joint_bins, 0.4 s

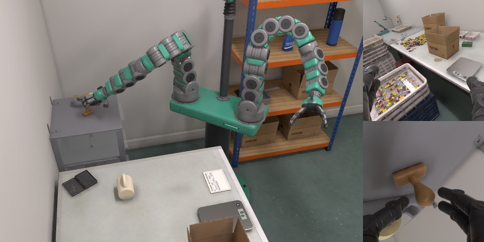R joints 28 6 -25 33 26 0 -5, 510 -598 200, 28 -74 -62, 86 -10 51, 43, tips 0 -30 145, 12 29 147, -12 30 147. L joints 95 0 13 36 61 18 -60, 327 570 368, 94 12 -31, 3 -96 -27, 126, tips 0 75 145, 12 -74 147, -12 -74 147. Camera 1740 716 1360, -70 -40 -60, -49 87 -1

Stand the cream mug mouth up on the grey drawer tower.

105 122 121 126 134 142 137 189 128 110 128 128 146 128 128 146 128 128 128 128 128 128 128 128 255 128 128 128 128 128 128 128 128 128
